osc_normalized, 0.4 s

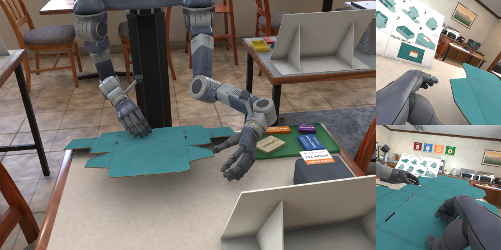R 465 -18 775, 43 54 -72, 86 0 51, 41, tips 18 21 124, 21 76 125, 4 77 125, -12 81 121, -28 82 109. L 726 179 808, 21 -88 -42, -98 -17 -14, 96, tips 15 12 123, 21 -104 125, 4 -107 125, -13 -107 122, -28 -104 102. Base. Camera 1588 31 1428, -86 7 -50, 10 99 -4

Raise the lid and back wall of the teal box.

[0.000, 0.000, 0.000, 0.000, 0.000, 0.000, 0.03, -0.001, -0.012, -0.001, 0.000, 0.013, 0.001, 0.000, 0.000, 0.000, 0.000, 0.000, 0.000, 0.000, 0.000, 0.000, 0.083, -0.104, -0.005, -0.157, 0.003, -0.042, -1.00, 0.000, 0.000, 0.000, 0.000, 0.000, 0.000, 0.000, 0.000, 0.000, 0.000, 0.000, 0.000, 0.000, 0.000, 0.000, 0.000, 0.000, 0.000]
